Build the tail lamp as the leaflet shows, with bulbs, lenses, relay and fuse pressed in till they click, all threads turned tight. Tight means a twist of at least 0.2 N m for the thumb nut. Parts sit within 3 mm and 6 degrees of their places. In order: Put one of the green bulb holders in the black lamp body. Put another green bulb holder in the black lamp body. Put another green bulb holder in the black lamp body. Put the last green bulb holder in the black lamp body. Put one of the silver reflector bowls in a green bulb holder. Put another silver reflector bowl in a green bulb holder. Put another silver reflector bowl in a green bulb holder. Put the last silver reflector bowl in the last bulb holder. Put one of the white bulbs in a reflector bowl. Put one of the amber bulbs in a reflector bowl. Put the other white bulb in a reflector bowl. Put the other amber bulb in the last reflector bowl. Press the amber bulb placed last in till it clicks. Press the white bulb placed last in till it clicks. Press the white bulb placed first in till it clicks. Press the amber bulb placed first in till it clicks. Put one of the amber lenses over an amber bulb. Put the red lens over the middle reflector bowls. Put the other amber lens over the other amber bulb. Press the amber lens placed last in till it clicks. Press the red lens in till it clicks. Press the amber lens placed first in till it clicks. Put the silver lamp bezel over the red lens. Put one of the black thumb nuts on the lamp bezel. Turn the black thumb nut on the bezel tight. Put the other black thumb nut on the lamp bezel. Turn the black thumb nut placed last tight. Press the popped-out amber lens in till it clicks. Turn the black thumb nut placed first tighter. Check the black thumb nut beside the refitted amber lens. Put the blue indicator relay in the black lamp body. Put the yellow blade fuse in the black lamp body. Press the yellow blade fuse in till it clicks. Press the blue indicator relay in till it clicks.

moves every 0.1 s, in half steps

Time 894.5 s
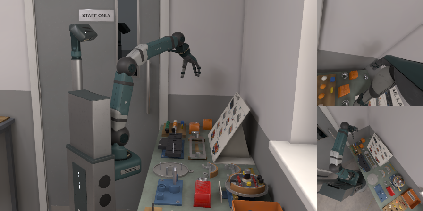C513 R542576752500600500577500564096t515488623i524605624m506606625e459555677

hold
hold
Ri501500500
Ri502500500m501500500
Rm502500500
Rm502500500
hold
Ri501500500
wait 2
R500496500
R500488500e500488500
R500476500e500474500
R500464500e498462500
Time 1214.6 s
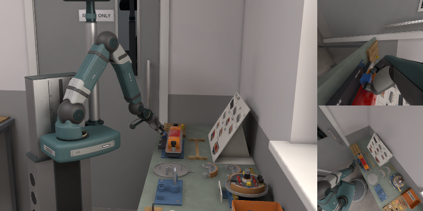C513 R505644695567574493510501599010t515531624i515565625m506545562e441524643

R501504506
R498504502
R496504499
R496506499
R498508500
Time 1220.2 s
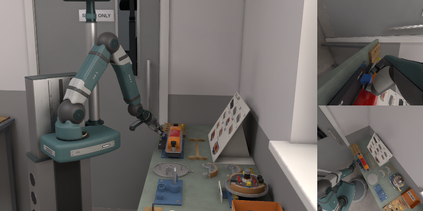C513 R504646695569572493506504600012t512530624i515567625m506545562e442525644

Rt501489500i500508500m500499503
Rt502488500i500509500m500499507
Rt502492500i500504500m500499509
Rt501498500m500499507
R500492500m500500505
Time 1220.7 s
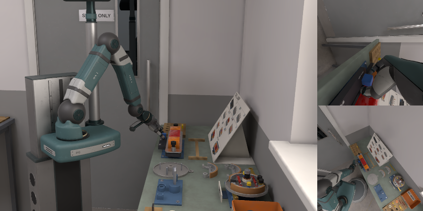C513 R504647695569572493506505600026t514518624i515575625m506543571e442525644

R500478500
R506462503m500501502
R516448511500500498500
R536442524
R556442540503502496500
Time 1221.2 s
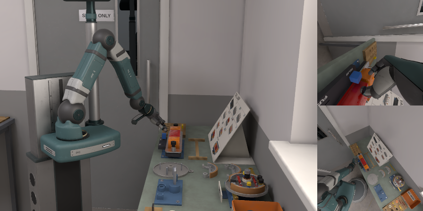C513 R508637697569572493506504600025t515519624i515575625m506544574e438521640

R565450547505502497500
R561460545505502497500
R549474535
R531494521502500498500
R516506511
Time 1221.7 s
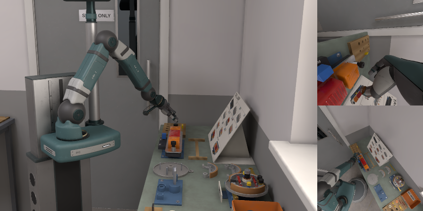C513 R522628707571570494507502600025t515519624i515575625m506544574e441523642

R506506503500500498500
hold
hold
hold
B500500497
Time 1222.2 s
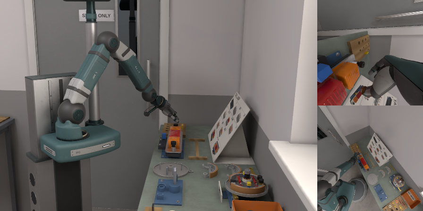C513 R523629708571570494507501600025t515519624i515575625m506544574e442524642

B500500490
B500500478
B500500465
R500500498 B500500453
R500500498 B500500444
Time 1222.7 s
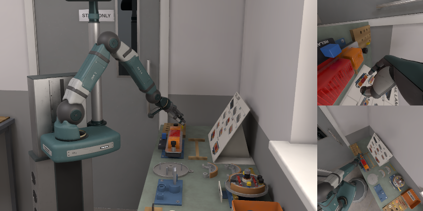C513 R531629693570570486519501598025t515519624i515575625m506544574e443524638

B500500436
R500500498 B500500429
B500500423
B500500420
B500500419
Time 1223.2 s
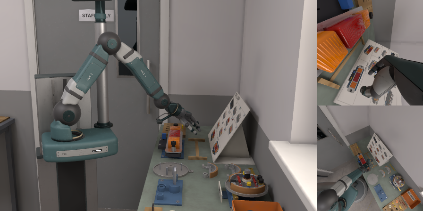C513 R545629654564570467544501590025t515519624i515575625m506544574e446524626

B500500420
B500500422
B500500426
B500500432
B500500440
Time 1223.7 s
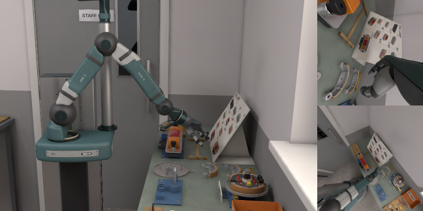C513 R548629614553570451567501575025t515519624i515575625m506544574e445524612

B500500450
B500500460
R500500502 B500500471
B500500483
R502500502 B498500494
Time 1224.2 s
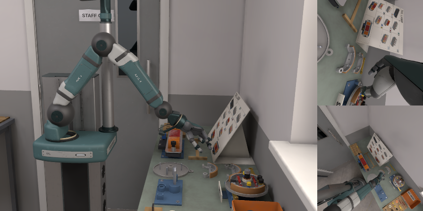C513 R546629597547570446575501567025t515519624i515575625m506544574e443524606

B489500500
B475500501
R499498504 B461500501
B449500501
B441500500
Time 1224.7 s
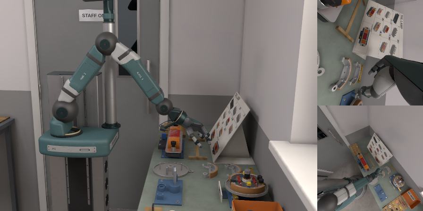C513 R548629615547570446574501567025t515519624i515575625m506544574e444524621

B438500500
B439500500
B444500500
B452500500
B465500500
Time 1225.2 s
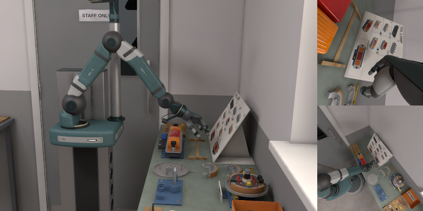C513 R550629644547570446574502567025t515519624i515575625m506544574e446524651

B479500500
B492500502
B499500508
B501500520
R499500504 B501500533
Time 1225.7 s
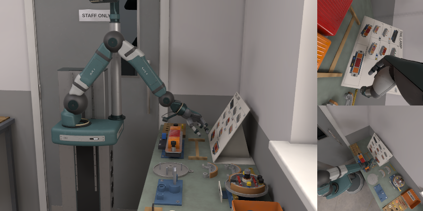C513 R551629652549570448572501569025t515519624i515575625m506544574e447524657

B500500545
R500500502500500500500 B500500554
B500500563
R500500502 B500500570
B500500576
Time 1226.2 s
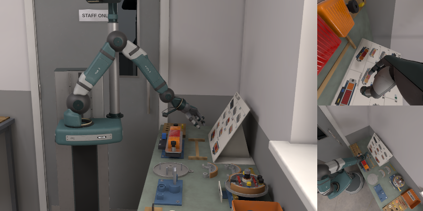C513 R552629686559570460555501584025t515519624i515575625m506544574e449524667

B500500579
B500500581
B500500581
B500500579
B500500576
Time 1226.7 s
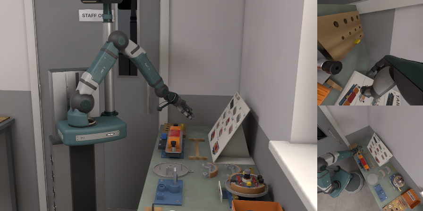C513 R542629729568570479528501596025t515519624i515575625m506544574e449524681

B500500569
B500500562
B500500554
B500500543
B500500532
